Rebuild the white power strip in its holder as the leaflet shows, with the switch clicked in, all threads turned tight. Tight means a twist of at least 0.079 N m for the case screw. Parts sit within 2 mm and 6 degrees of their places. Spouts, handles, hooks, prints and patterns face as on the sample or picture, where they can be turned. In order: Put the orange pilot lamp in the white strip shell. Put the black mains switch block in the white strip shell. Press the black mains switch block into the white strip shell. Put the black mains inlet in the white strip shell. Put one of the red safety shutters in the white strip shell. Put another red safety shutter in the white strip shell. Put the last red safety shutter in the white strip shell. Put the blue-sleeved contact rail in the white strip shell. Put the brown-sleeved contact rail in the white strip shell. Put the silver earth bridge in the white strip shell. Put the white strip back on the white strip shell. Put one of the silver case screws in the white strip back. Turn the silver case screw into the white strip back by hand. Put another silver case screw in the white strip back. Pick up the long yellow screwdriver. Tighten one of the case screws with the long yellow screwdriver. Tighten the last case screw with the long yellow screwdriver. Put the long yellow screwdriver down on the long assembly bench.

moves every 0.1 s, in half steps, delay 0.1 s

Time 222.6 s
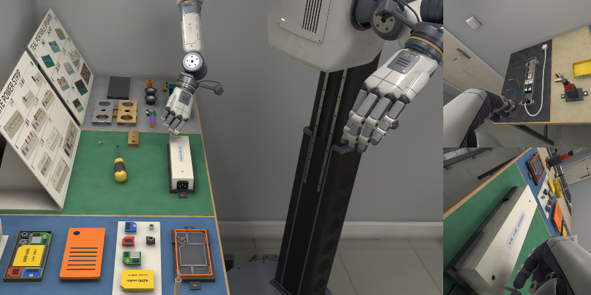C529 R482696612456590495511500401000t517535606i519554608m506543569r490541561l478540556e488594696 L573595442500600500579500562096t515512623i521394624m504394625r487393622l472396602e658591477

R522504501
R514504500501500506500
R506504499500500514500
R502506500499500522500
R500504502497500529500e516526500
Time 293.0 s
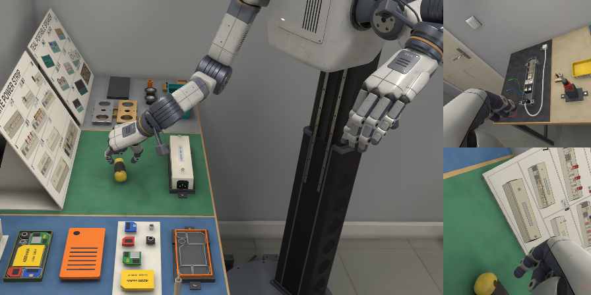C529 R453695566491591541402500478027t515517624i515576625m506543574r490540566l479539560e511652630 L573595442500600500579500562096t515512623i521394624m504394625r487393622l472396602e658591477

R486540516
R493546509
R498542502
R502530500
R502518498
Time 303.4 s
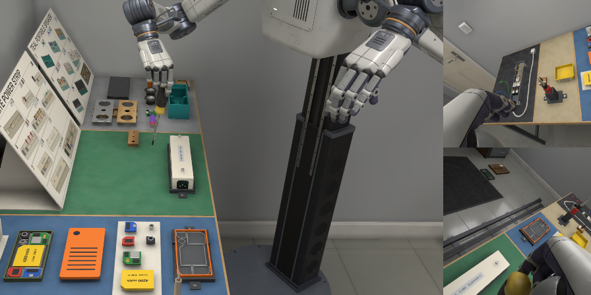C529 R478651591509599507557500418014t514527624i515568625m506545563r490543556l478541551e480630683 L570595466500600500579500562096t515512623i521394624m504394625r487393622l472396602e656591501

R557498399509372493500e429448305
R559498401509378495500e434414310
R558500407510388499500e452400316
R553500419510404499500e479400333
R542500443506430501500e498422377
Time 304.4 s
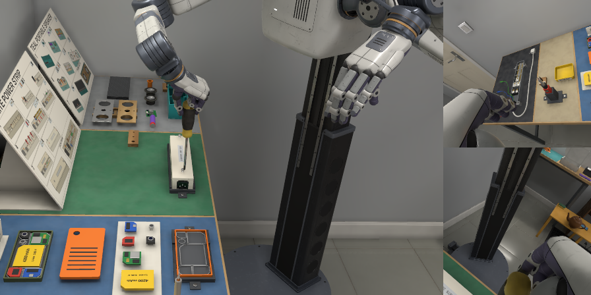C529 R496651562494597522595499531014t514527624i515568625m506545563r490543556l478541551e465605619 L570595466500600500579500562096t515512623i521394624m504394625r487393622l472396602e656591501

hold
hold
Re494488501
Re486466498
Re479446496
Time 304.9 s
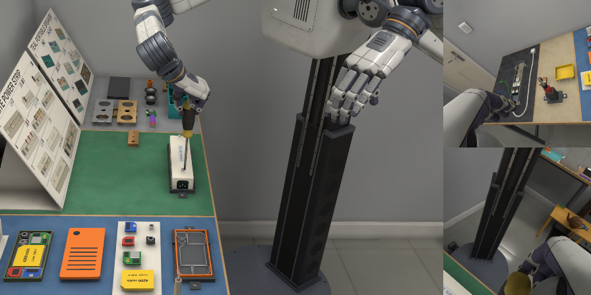C529 R496651562493597523595499531014t514527624i515568625m506545563r490543556l478541551e465605619 L570595466500600500579500562096t515512623i521394624m504394625r487393622l472396602e656591501

Rt503524492i504475491e481438492
Re485438490
Re487438491
Re491440489
hold
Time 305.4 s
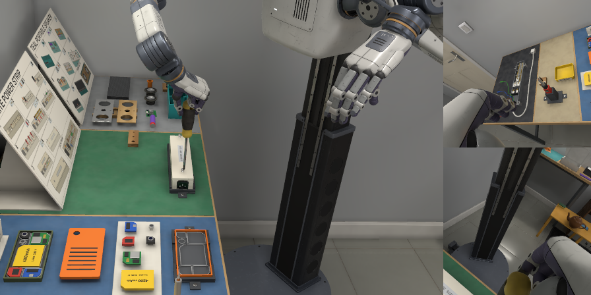C529 R496651562493597523595499531014t515527624i515568625m506545563r490543556l478541551e460588617 L570595466500600500579500562096t515512623i521394624m504394625r487393622l472396602e656591501

hold
hold
hold
R498500504
R497500510
R496500517
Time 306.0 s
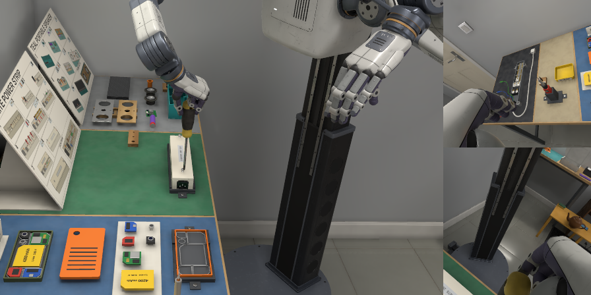C529 R496651563493597523595499531014t515527624i515568625m506545563r490543556l478541551e460587617 L570595466500600500579500562096t515512623i521394624m504394625r487393622l472396602e656591501

R496500519e491492513
R496502515
R497506508
R500510502
R500512500500502500500
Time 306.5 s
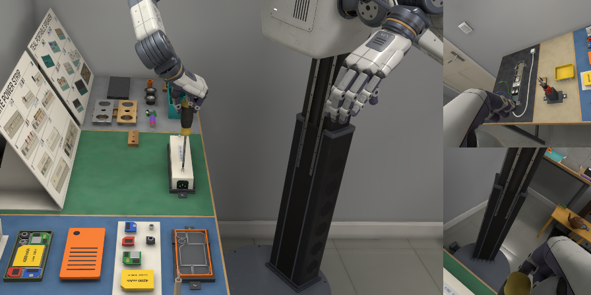C529 R495652566493597522595499531014t515527624i515568625m506545563r490543556l478541551e459586619 L570595466500600500579500562096t515512623i521394624m504394625r487393622l472396602e656591501

R500510498500514500500
R500506500500530500500
R500506500500558500500
R500506500500582500500e473504580
R498506500500606500500
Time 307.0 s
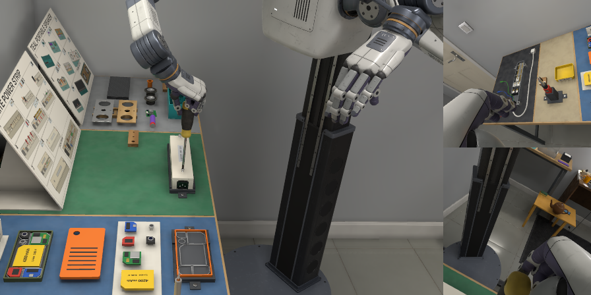C529 R495653565501597523600500499014t516527624i515567625m506545563r490543556l478541551e456588627 L570595466500600500579500562096t515512623i521394624m504394625r487393622l472396602e656591501

R498504500500618500500e471494616
R498504500500624500500
R498504500498622500500e482470609
R500504500498602498500e489458576
R500504500498578498500
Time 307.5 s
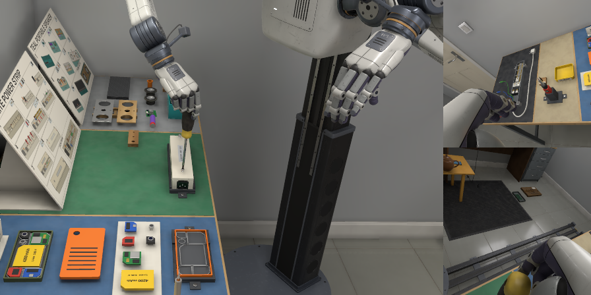C529 R496653565519597513557500418014t516527624i515567625m506545563r490543556l478541551e450583652 L570595466500600500579500562096t515512623i521394624m504394625r487393622l472396602e656591501

R500504498500564500500
R500504500500560500500t500524492e496458519
R500504502500558500500
R502504502500558498500
R502504502500558500500
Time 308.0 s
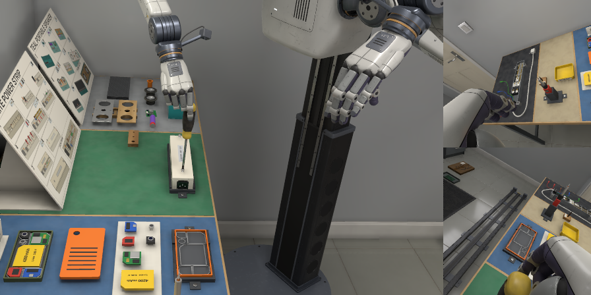C529 R496653564523597503515500401014t515527624i515567625m506545563r490543556l478541551e450575656 L570595466500600500579500562096t515512623i521394624m504394625r487393622l472396602e656591501

R500504500500558500500
R498504500500568500500
R496506498500588500500e514580502
R498504498500608502500
R498504498500620502500e521590435
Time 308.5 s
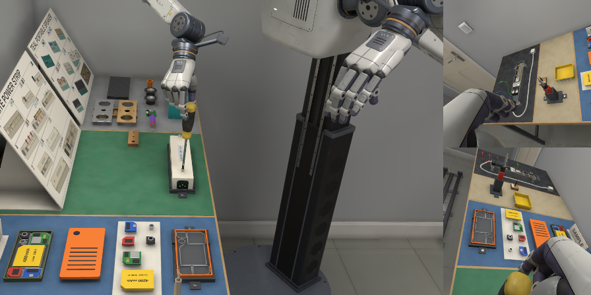C529 R496653564520597488449500414014t514527624i515567625m506545563r490543556l478541551e452592659 L570594466500600500579500562096t515512623i521394624m504394625r487393622l472396602e656591501

R498504498498620500500
R498504498498608500500e535576401
R500504500500590502500
R500502502502564502500
R500502502502540502500
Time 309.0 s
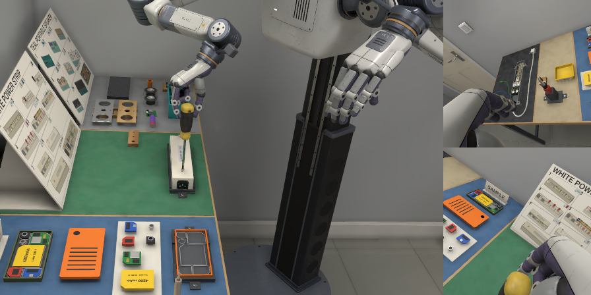C529 R495653563506597477404499473014t514527624i515567625m506545563r490543556l478541551e458607643 L570595466500600500579500562096t515512623i521394624m504394625r487393622l472396602e656591501

R498502502500520500500
hold
hold
hold
R500498500
R500492498502498500500
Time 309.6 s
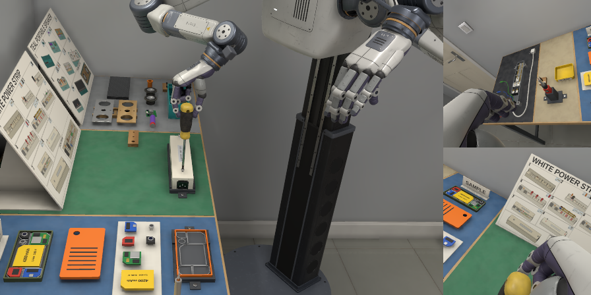C529 R495653563503597476401499485014t514527624i515567625m506545563r490543556l478541551e461611638 L570595466500600500579500562096t515512623i521394624m504394625r487393622l472396602e656591501

R500486498500488500500
R500484498500474500500e482472520
R500488500498448500500e472454550
R502494500500422500500e465442577
R502498500500398500500
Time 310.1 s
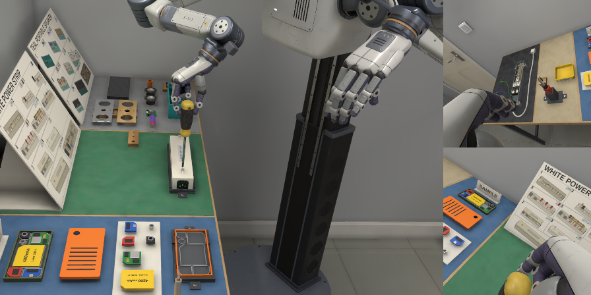C529 R495651563507597478405500469014t514527624i515567625m506545563r490543556l478541551e458606642 L570595466500600500579500562096t515512623i521394624m504394625r487393622l472396602e656591501

R502500500500384500500e471422600
R500500498498382498500
R500498498498388496500t503524492
R500496496498404496500e486420516
R500496496498424498500e486412484
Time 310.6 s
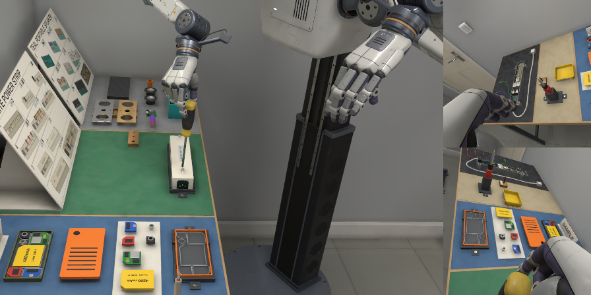C529 R496651564523597494473500404014t514527624i515567625m506545563r490543556l478541551e451585661 L570594466500600500579500562096t515512623i521394624m504394625r487393622l472396602e656591501

R500498496498440498500
R500498496498444498500
R498498496500444498500
R500500496500440500500e501514474
R502500496500438500500e503558488
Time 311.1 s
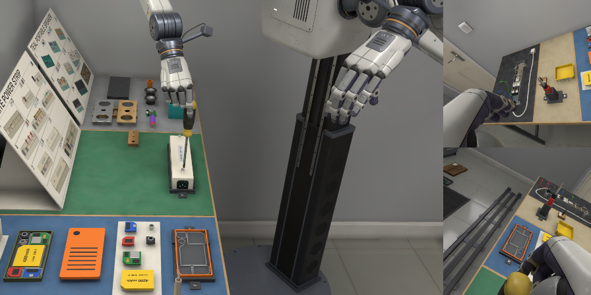C529 R496651563524597506524500403014t515527624i515567625m506545563r490543556l478541551e450573654 L570595466500600500579500562096t515512623i521394624m504394625r487393622l472396602e656591501

R504500500500436498500e506576485
R502498498500426498500
R502498496500406498500
R503500494500388498500
R505500493500378500500e527520372
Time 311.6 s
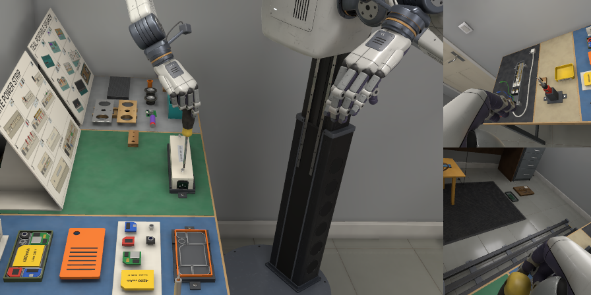C529 R496651563517597519577499437014t515527624i515567625m506545563r490543556l478541551e452587641 L570594466500600500579500562096t515512623i521394624m504394625r487393622l472396602e656591501

R505500493500380500500
R505498493502390500500e538494381
R504500498502410502500
R502500500500434502500e527486434
R500500502500460502500e516482462
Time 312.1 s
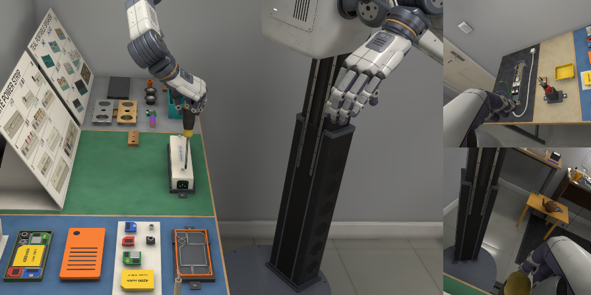C529 R496651562497597526598498520014t515527624i515567625m506545563r490543556l478541551e460587617 L570595466500600500579500562096t515512623i521394624m504394625r487393622l472396602e656591501

hold
hold
R500500500
R500500500500500500500
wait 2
R498500504
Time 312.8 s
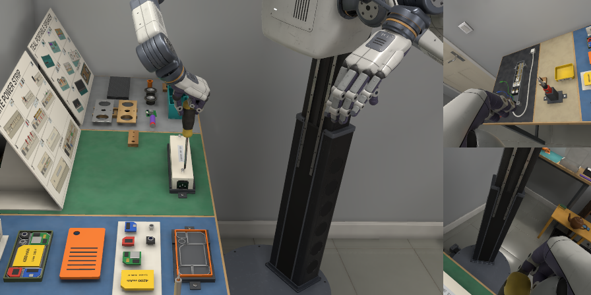C529 R496651562493597525595498531014t515527624i515567625m506545563r490543556l478541551e461586614 L570595466500600500579500562096t515512623i521394624m504394625r487393622l472396602e656591501

R495502509
R493502513
R493504513
R495508509
R498512504
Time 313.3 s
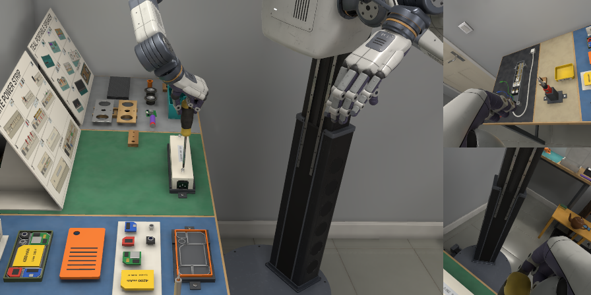C529 R495652564493597525595498531014t515527624i515567625m506545563r490543556l478541551e460586617 L570595466500600500579500562096t515512623i521394624m504394625r487393622l472396602e656591501

R500512500500504500500
R500510500500512500500
R498506500500534500500e487502528
R498504500500560500500
R496504502500588500500
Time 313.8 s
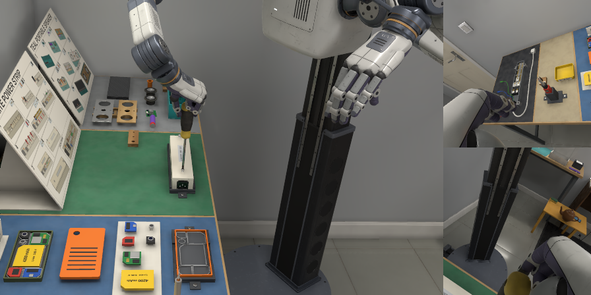C529 R495653564497597526598499517014t515527624i515567625m506545563r490543556l478541551e459587619 L570595466500600500579500562096t515512623i521394624m504394625r487393622l472396602e656591501

R494504503500610500500e465500611
R495504505500624500500
R495504505500628500500e473482632
R498504504498612498500
R498502502498594500500e489460578
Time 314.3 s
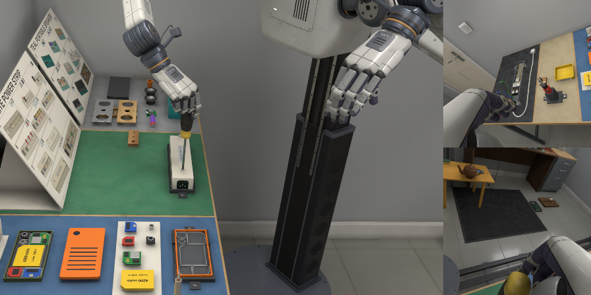C529 R495654565520597517567499426014t515527624i515567625m506545563r490543556l478541551e451585649 L570595466500600500579500562096t515512623i521394624m504394625r487393622l472396602e656591501

R498504502500580500500
R498504502500572500500e495442527
R500504502500564498500e496440515
R502504504500556500500
R502504504500550500500
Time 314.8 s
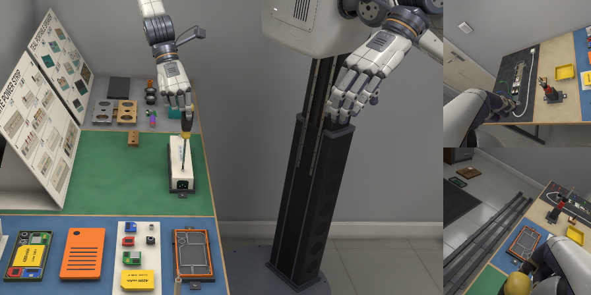C529 R495654564526597504520499402014t515527624i515567625m506545563r490543556l478541551e450575655 L570595466500600500579500562096t515512623i521394624m504394625r487393622l472396602e656591501

R500504502500550500500
R500504502500556500500
R498504504500572500500
R498504504500586502500
R498504502500602502500e518594484
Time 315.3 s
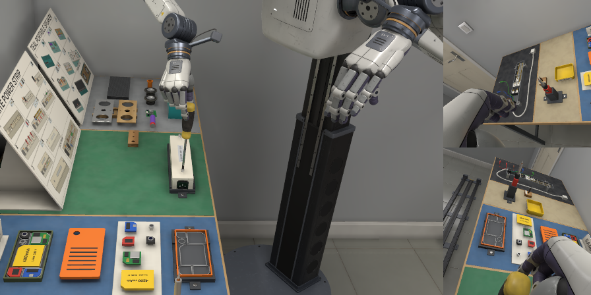C529 R495654565524596490464499407014t515527624i515567625m506545563r490543556l478541551e452587663 L570594466500600500579500562096t515512623i521394624m504394625r487393622l472396602e656591501

R502504500500616502500
R502504500500618500500e528590408
R504504500500612500500
R502502500500590502500e535566405
R502502502500566502500
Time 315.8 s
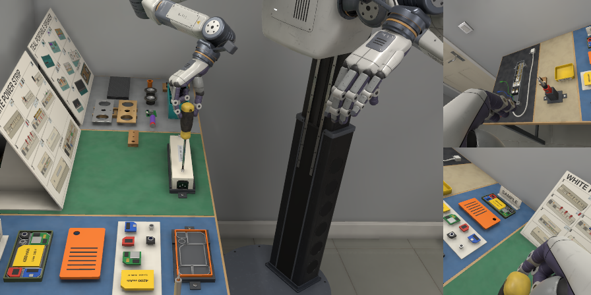C529 R495654564509596475407499463014t515527624i515567625m506545563r490543556l478541551e456604649 L570595466500600500579500562096t515512623i521394624m504394625r487393622l472396602e656591501

R500502502502538502500
Rt501524493
hold
hold
hold
R500498500
